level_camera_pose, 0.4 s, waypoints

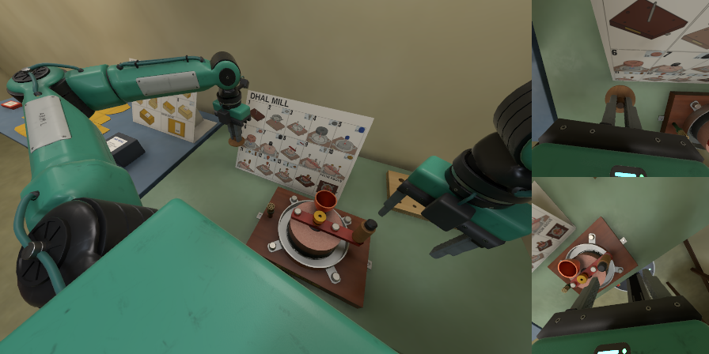R 248 289 128, -1 100 1, 59 1 -80, 80. L -103 380 503, 0 100 1, 83 1 -56, 14. Base. Camera 548, 0 76 64, 100 0 0
R562572282499600501559501420080 L474595376500600501583501444014 B500500500

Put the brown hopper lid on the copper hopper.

R583567269500600500559500419080 L492592357500600500583500444000
